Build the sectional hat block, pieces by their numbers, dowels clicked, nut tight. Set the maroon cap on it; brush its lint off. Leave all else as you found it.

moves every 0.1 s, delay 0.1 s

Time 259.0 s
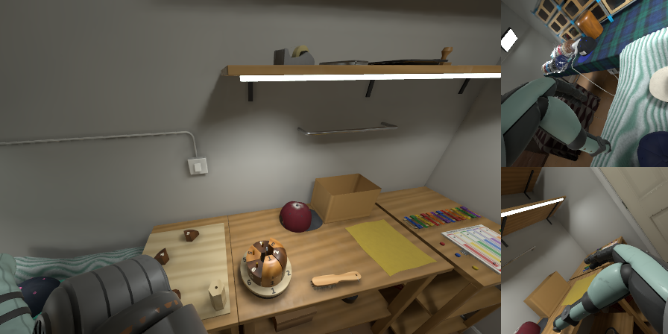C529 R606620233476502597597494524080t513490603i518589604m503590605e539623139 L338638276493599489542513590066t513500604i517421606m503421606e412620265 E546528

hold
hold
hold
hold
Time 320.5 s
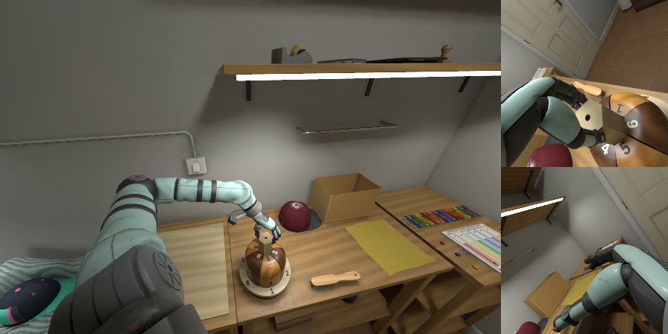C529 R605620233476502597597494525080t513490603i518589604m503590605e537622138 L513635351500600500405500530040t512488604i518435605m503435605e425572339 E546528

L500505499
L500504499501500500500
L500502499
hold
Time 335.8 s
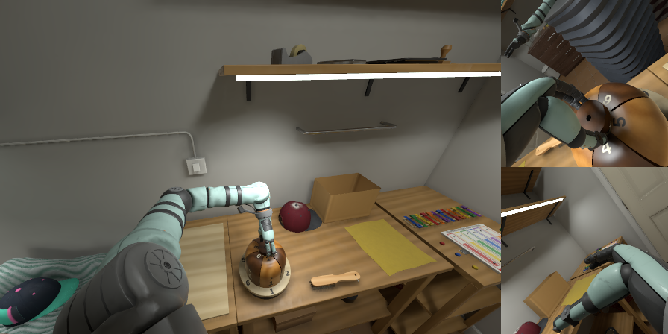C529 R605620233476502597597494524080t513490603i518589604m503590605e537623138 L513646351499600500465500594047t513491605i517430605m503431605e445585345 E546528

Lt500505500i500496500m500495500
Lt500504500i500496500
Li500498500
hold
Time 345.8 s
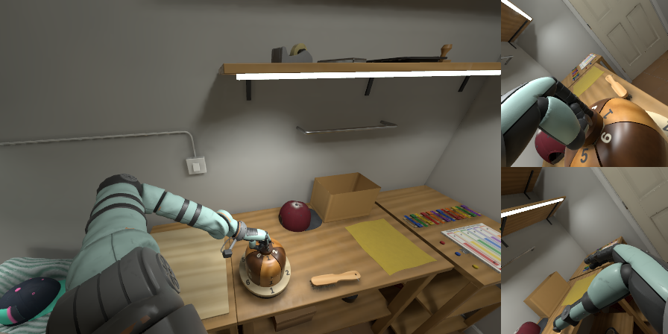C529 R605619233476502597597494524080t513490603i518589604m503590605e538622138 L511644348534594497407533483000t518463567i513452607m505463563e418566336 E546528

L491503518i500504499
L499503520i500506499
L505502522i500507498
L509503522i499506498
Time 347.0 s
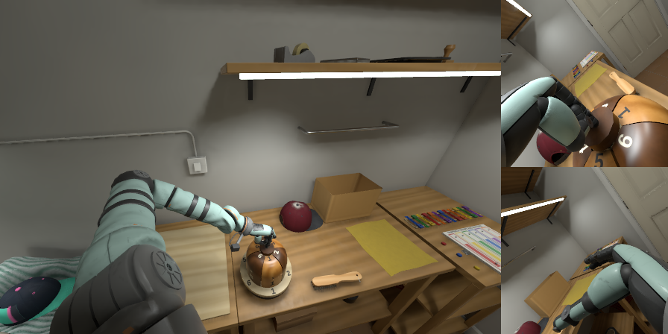C529 R606619232476502597597493525080t513490603i518589604m503590605e540622137 L517644351533594498407532483000t518465568i517472599m505463563e424567337 E546528

L491502481i497488504
L488503486i496487503
L487502493i497491502
L489502502i498494501
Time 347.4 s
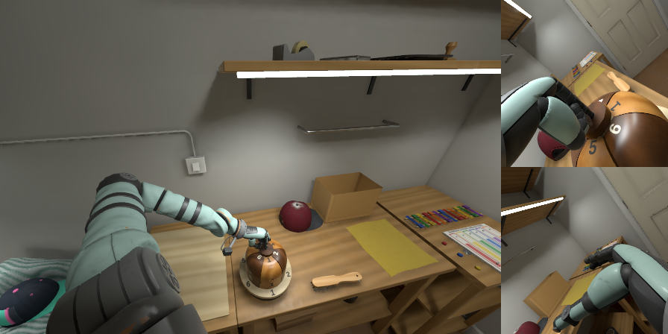C530 R606619231476502597597494525080t513490603i518589604m503590605e538622136 L511644348533594498407532483000t518463567i514455606m505463563e418566333 E546528

L492503511i498499500
L498502518i499504499
L504502523i499505499
L510503524i499505499
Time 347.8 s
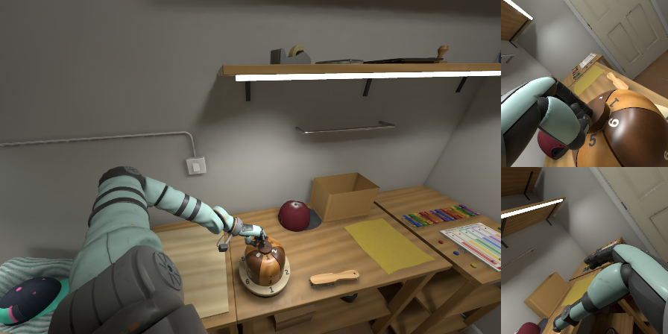C529 R605620233476501597597494524080t513490603i518589604m503590605e537622140 L508644354534594496407533484000t518463567i514451607m505463563e420563340 E546528

L513505522
L515505516i498496501
L515506509i497493503
L512505502
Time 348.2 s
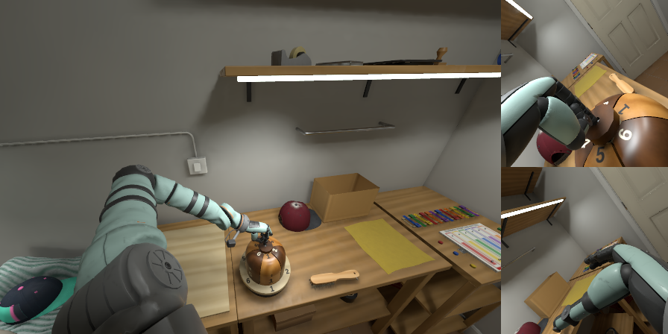C529 R605620234476501597597493524080t513490603i518589604m503590605e538622141 L515644357534594496407533483000t518463567i517471600m505463563e426564344 E546528

L508504493
L504504486i495481509
L500504480i495480508
L495505478499500499500i495481507
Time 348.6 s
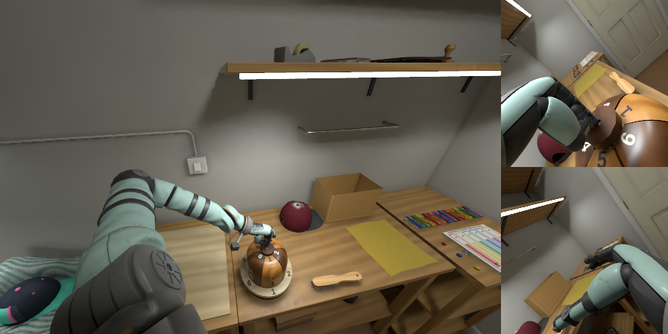C529 R606619232476502597597493525080t513490603i518589604m503590605e540622137 L517644352533594498407532483000t518465568i517472599m505463563e425566337 E546528

L492505479i495482505
L491506485i495484503
L489504493i495485502
L493504495i496490501
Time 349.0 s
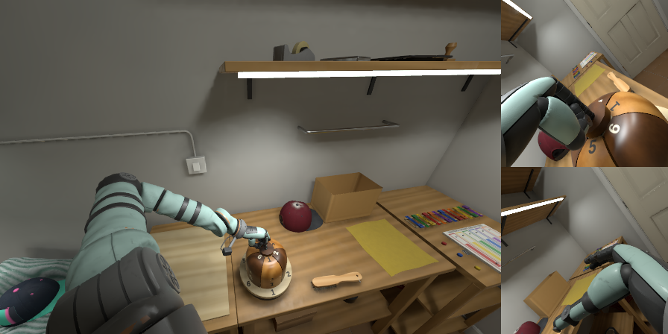C529 R606619231476502597597494525080t513490603i518589604m503590605e538622136 L511644349534594498407533483000t518463567i514455606m505463563e418566333 E546528

L497503496i496492500
Li497495500
Li497498500
L501503498i498500499
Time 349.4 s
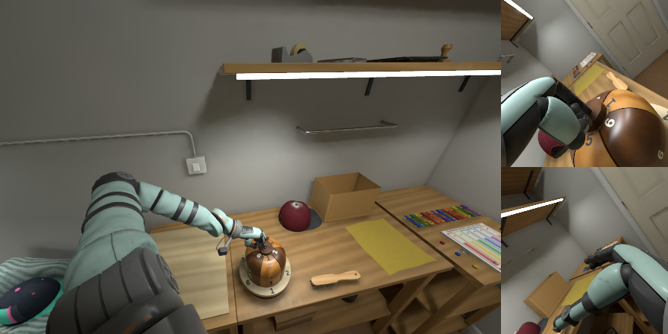C529 R605619233476502597597494524080t513490603i518589604m503590605e538622138 L508644350534594498407533483000t518463567i512447607m505463563e417566334 E546528

L500503505i498502499
L498502513i499505499
L502503518i499505499
L507503520i499506499
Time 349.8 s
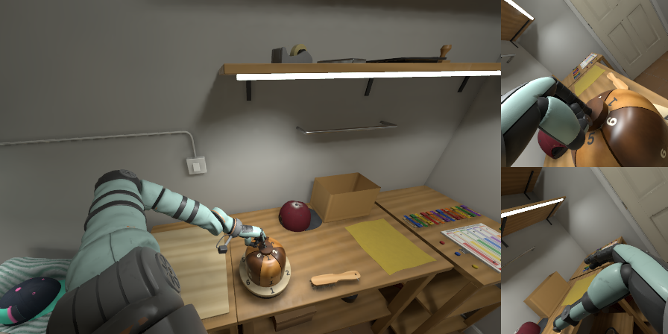C529 R605619233476502597597494524080t513490603i518589604m503590605e538622139 L508644353535594497407534483000t518463567i512448607m505463563e418564337 E546528

L512504516i499505499
L515505511i499504499
L510505507i500504499
Li499502499
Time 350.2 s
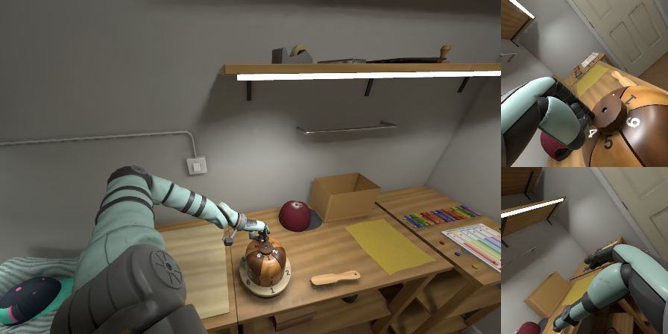C529 R605619233476502597597493524080t513490603i518589604m503590605e538622139 L513644358535594497407534483000t518463567i514459605m505463563e424564340 E546528

L502506504i499500500
hold
L500506502i499497501
L506505499i498496501
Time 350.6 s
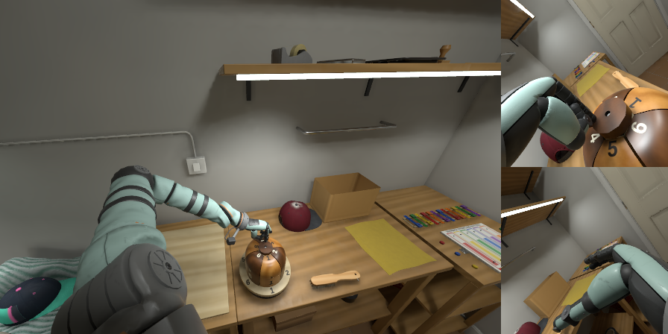C529 R605619233476502597597494524080t513490603i518589604m503590605e538622139 L514643358534594497407533483000t518463567i515464603m505463563e424564341 E546528

L513504494
L513504488i499497501
L508503484
L500503482
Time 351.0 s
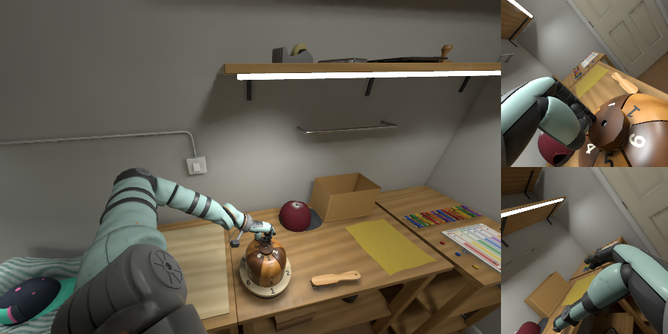C529 R605619233476502597597494524080t513490603i518589604m503590605e538622138 L517644355534594497407533483000t518463567i515463604m505463563e425567340 E546528

L493504482i498496501
L487504486i498496501
L483503492i498497501
L481503500i499501500
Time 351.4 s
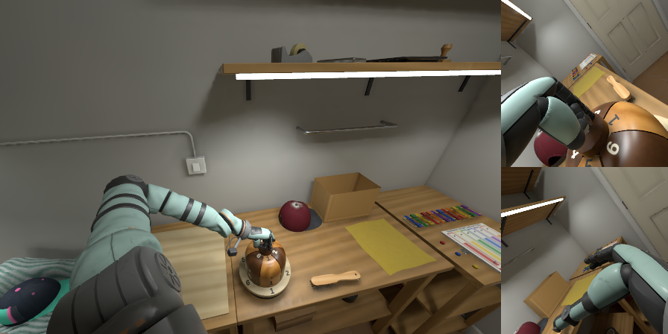C529 R605619233476502597597494525080t513490603i518589604m503590605e537622138 L515644348534594497407533483000t518463567i514457605m505463563e419569336 E546528

L482503507
L487502514i499503499
L492502518i500505499
L499503519i500506498
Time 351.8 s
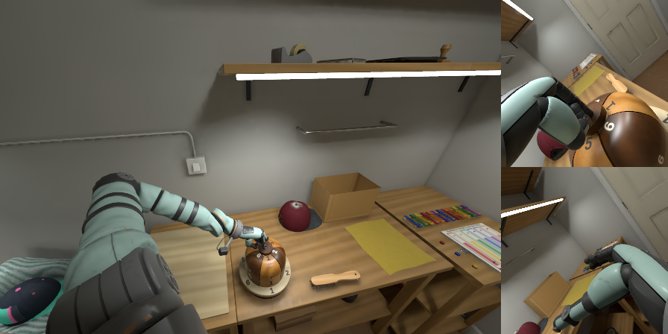C529 R605619233476502597597494525080t513490603i518589604m503590605e538622138 L508644351535594497407534483000t518463567i513452607m505463563e417565335 E546528

L506503519
L513503515i500505499
L517504509i500505499
L518504502i500503499
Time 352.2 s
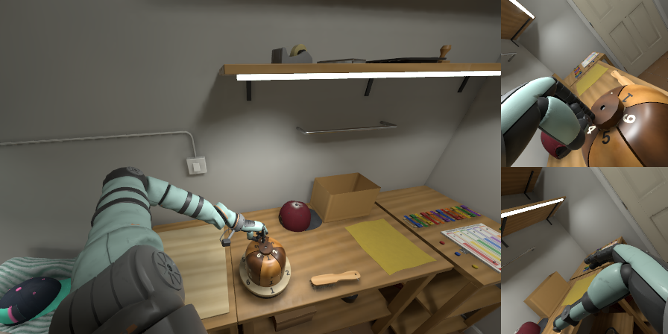C529 R605619233476502597597494524080t513490603i518589604m503590605e538622139 L511644357534594497407533483000t518463567i515461604m505463563e422564339 E546528

L516504496i500501500
L512504489i499497501
L508504483i499496501
L500504481
